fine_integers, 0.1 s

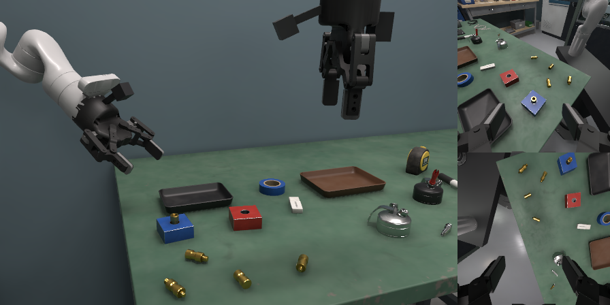R 422 -184 272, 1 1 -100, 93 36 1, 85. L 465 160 139, -11 -82 -57, -99 13 1, 85. Camera -134 -209 367, 90 30 -30, 32 -95 0
42171,-18357,27156,-17784,-25864,-212,8529,46511,16042,13850,15207,-17148,7860,8540

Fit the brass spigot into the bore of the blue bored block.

42177,-18343,27156,-17784,-25868,-208,8533,46605,16678,14490,15150,-17113,7834,8540
